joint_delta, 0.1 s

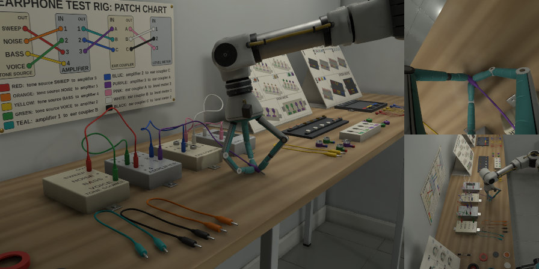R joints 106 65 -112 94 96 -89 17, 534 -480 -15, -23 -5 -97, 96 18 -23, 10, tips 0 -15 165, 9 4 166, -9 4 165. Torso joints 256. Base. Camera 67 282 318, 62 -75 -25, -77 -64 0

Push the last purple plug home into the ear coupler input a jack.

R525511515518496487533490t500506498i490495495m510495494 B500500500
